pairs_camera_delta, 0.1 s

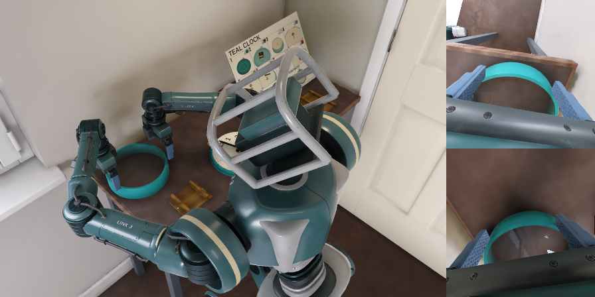R -218 -9 1398, 1 68 74, 65 56 -52, 110. L -375 88 1309, 2 68 73, -64 -55 53, 110. Base. Camera 1093, -1 -68 -74

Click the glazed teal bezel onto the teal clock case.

R: position x=+0 y=+13 z=+15 rotation rx=+0.0 ry=+0.0 rz=+0.1 | L: position x=+0 y=+14 z=+14 rotation rx=+0.0 ry=-0.1 rz=+0.0
